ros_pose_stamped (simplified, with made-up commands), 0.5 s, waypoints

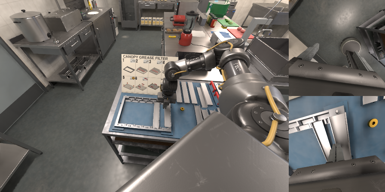R 414 -422 80, 2 -3 -100, -66 -75 1, 1. L 418 476 325, 0 0 -100, 0 -100 0, 110. Base. Head -35 48. Camera 115 -45 700, 55 -38 -74, -57 -82 0
right_pose: {position: {x: 0.4137, y: -0.4216, z: 0.0802}, orientation: {x: 0.935, y: -0.353, z: 0.016, w: 0.009}}
right_gripper: {position: 0.0010}
left_pose: {position: {x: 0.4178, y: 0.4755, z: 0.3253}, orientation: {x: -1.000, y: 0.002, z: 0.000, w: 0.000}}
left_gripper: {position: 0.1100}
base: {forward: 0.0000, left: 0.0000, turn_left: 0.000}
head: {pan: -0.611, tilt: 0.837}

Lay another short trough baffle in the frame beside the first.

right_pose: {position: {x: 0.4254, y: -0.4131, z: 0.0685}, orientation: {x: 0.935, y: -0.353, z: 0.017, w: 0.008}}
right_gripper: {position: 0.0001}
left_pose: {position: {x: 0.4177, y: 0.4752, z: 0.3255}, orientation: {x: -1.000, y: 0.002, z: -0.001, w: 0.000}}
